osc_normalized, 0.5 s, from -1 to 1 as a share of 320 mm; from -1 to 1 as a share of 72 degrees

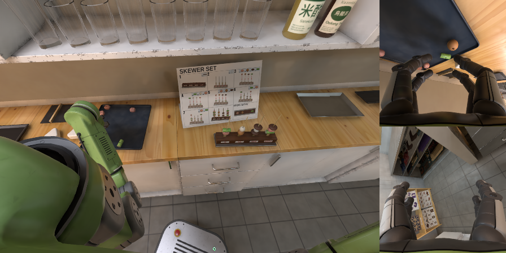R 215 -615 101, -44 -61 -66, -1 74 -68, 126, tips 18 -74 147, 18 74 147, -18 74 147, -18 -74 147. L 364 587 88, 25 52 -82, -90 44 0, 42, tips 18 29 146, 18 -29 146, -18 -29 147, -18 29 146. Base. Head 19 52. Camera 103 25 666, 58 20 -79, 33 -94 0

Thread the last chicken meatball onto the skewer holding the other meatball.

[0.000, 0.001, 0.001, 0.000, 0.000, 0.000, -1.00, 0.000, 0.000, 0.000, 0.000, 0.000, 0.000, 0.000, 0.000, 0.000, 0.000, 0.000, 0.000, -0.030, 0.083, -0.049, -0.005, 0.003, 0.021, 0.34, 0.000, 0.000, 0.000, 0.000, 0.000, 0.000, 0.000, 0.000, 0.000, 0.000, 0.000, 0.000, 0.000, 0.000, 0.000, 0.000, 0.000]
